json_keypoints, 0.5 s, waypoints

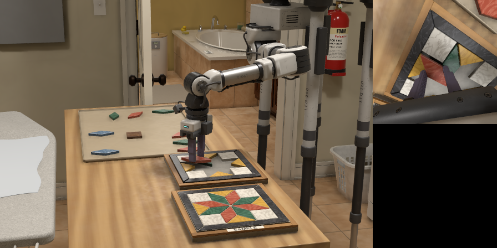R 701 363 49, 1 0 -100, -86 -51 -1, 37. Base. Camera 1436 1832 655, -41 -86 -29, -90 43 0
{"arm": {"points": [700.5, 362.8, 169.2, 725.7, 377.8, 49.4, 676.7, 348.7, 49.0]}, "base": [0.0, 0.0, 0.000]}

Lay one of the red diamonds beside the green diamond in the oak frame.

{"arm": {"points": [702.0, 362.0, 159.2, 723.8, 375.7, 39.3, 679.8, 350.1, 39.2]}}
